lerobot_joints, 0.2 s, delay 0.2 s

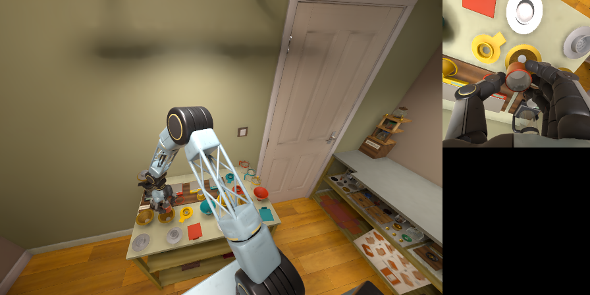R joints -6 47 17 104 -22 33 -58, 683 214 144, 0 0 -100, -8 100 0, 47, tips 0 -32 176, 30 26 177, 0 38 179, -30 27 177. Torso joints 631. Base. Camera 18 163 1000, 73 -38 -58, -46 -89 0
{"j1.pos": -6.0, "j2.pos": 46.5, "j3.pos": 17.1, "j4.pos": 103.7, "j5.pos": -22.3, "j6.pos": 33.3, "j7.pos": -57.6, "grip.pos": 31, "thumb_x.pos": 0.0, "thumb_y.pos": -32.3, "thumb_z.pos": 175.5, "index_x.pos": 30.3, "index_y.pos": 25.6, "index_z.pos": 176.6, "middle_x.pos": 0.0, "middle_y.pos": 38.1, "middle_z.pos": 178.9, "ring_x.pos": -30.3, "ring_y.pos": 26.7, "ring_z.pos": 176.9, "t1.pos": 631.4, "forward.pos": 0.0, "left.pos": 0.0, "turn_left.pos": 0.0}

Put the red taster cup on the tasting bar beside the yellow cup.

{"j1.pos": 0.5, "j2.pos": 52.9, "j3.pos": 17.6, "j4.pos": 93.2, "j5.pos": -23.0, "j6.pos": 37.5, "j7.pos": -65.4, "grip.pos": 21, "thumb_x.pos": 0.0, "thumb_y.pos": -25.5, "thumb_z.pos": 173.5, "index_x.pos": 30.3, "index_y.pos": 25.6, "index_z.pos": 176.7, "middle_x.pos": 0.0, "middle_y.pos": 25.1, "middle_z.pos": 175.9, "ring_x.pos": -30.3, "ring_y.pos": 26.0, "ring_z.pos": 176.9, "t1.pos": 631.4, "forward.pos": 0.1, "left.pos": 0.0, "turn_left.pos": 0.0}
